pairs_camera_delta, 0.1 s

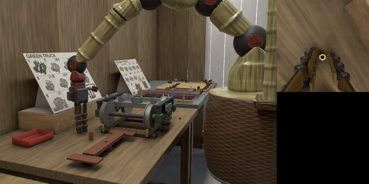R -259 157 1165, 1 99 16, -62 -12 77, 24. Base. Camera 364, -1 -99 -16

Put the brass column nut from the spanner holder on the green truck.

position x=+0 y=+4 z=+1 rotation rx=+0.0 ry=+0.1 rz=+0.2 | base forward=+0 left=+0 turn_left=+0.0
